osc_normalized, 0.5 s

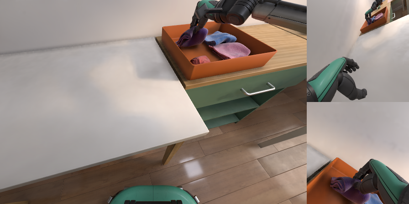R 789 -176 900, 51 12 -85, 83 19 53, 5, tips 9 32 125, 22 50 126, 3 54 129, -13 49 123, -28 49 109. L 415 470 931, 12 -9 -99, -82 55 -15, 66, tips 15 -6 124, 21 -88 125, 4 -88 125, -12 -88 121, -27 -88 110. Base. Head 0 32. Camera 245 0 1087, 59 0 -80, 0 -100 0

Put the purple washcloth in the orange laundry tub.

[-0.033, -0.009, -0.035, -0.001, 0.014, -0.001, 1.00, 0.000, 0.000, 0.000, 0.000, 0.000, 0.000, 0.000, 0.000, 0.000, 0.000, 0.000, 0.000, 0.000, 0.000, 0.000, 0.000, 0.000, 0.000, 0.000, 0.000, 0.000, -0.37, 0.000, 0.000, 0.000, 0.000, 0.000, 0.000, 0.000, 0.000, 0.000, 0.000, 0.000, 0.000, 0.000, 0.000, 0.000, 0.000, 0.000, 0.000, 0.000, 0.000]
